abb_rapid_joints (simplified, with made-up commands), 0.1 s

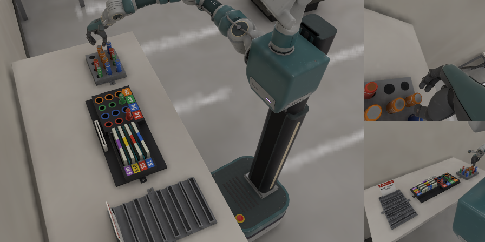R joints 59 93 -72 74 -111 48 -137, 436 -704 97, 0 -1 -100, 64 -76 1, 32, tips 15 24 124, 24 70 125, 7 71 125, -10 40 66, -21 39 60. Torso joints 704. Base. Camera 784 588 1179, -32 -52 -79, -86 51 1
MoveAbsJ [59.3,92.8,-72.1,74.0,-110.6,47.5,-137.0], v10, fine, tool0;
g_MoveTo 32.0;
Set_thumb [15.0,23.5,124.0];
Set_index [24.2,70.3,125.1];
Set_middle [6.6,70.8,125.1];
Set_ring [-9.6,40.2,66.3];
Set_little [-20.9,38.7,59.7];
Set_torso [704.2];
Set_base [0.0,0.0,0.0];

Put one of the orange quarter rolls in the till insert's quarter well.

MoveAbsJ [58.6,92.4,-72.6,74.0,-111.1,46.5,-136.0], v30, fine, tool0;
g_MoveTo 29.2;
Set_thumb [15.0,25.6,124.0];
Set_index [24.2,68.3,125.1];
Set_middle [6.6,67.8,125.1];
Set_ring [-9.7,40.4,65.8];
Set_little [-20.6,38.6,59.7];
Set_base [-0.1,-0.2,0.0];
